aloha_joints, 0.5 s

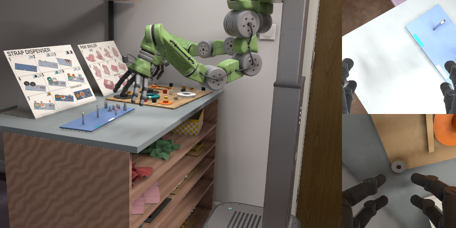R joints 16 43 24 36 147 101 63, 731 -385 56, 32 -12 -94, 34 94 0, 35, tips 18 -26 147, 18 25 147, -18 25 147, -18 -25 147. L joints 45 -13 72 72 130 134 -129, 425 541 133, 30 30 -91, 82 -57 8, 126, tips 18 74 147, 18 -74 147, -18 -74 147, -18 74 147. Torso joints 663. Base. Camera -277 1907 449, 35 -91 -24, -93 -37 3
[0.789, -0.227, 1.257, 1.253, 2.276, 2.344, -2.251, 1.00, 0.018, 0.074, 0.147, 0.018, -0.074, 0.147, -0.018, -0.074, 0.147, -0.018, 0.074, 0.147, 0.273, 0.757, 0.423, 0.632, 2.574, 1.759, 1.101, 0.28, 0.018, -0.026, 0.147, 0.018, 0.025, 0.147, -0.018, 0.025, 0.147, -0.018, -0.025, 0.147, 0.663, 0.000, 0.000, 0.000]

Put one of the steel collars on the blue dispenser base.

[0.789, -0.227, 1.257, 1.253, 2.276, 2.344, -2.251, 1.00, 0.018, 0.074, 0.147, 0.018, -0.074, 0.147, -0.018, -0.074, 0.147, -0.018, 0.074, 0.147, 0.273, 0.747, 0.395, 0.636, 2.594, 1.714, 1.123, 0.27, 0.018, -0.024, 0.147, 0.018, 0.024, 0.147, -0.018, 0.024, 0.147, -0.018, -0.024, 0.147, 0.663, 0.000, 0.000, 0.000]
